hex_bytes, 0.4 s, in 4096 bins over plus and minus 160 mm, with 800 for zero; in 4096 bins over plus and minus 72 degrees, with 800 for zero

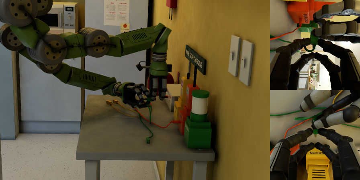R 106 443 1581, 0 100 0, -14 0 99, 9, tips 19 -11 146, 18 14 147, -18 7 146, -18 -8 145. L 53 451 1571, 61 -1 -79, 0 -100 2, 10, tips 18 11 145, 18 -15 146, -18 -5 146, -18 3 146. Base. Camera 552, 1 26 97, 100 -3 0

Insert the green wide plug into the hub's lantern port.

79C8016F2800800800CCF80179A80980085480280089080E800782810800800800800800800FFF800800800800800800800800800800800800800800800
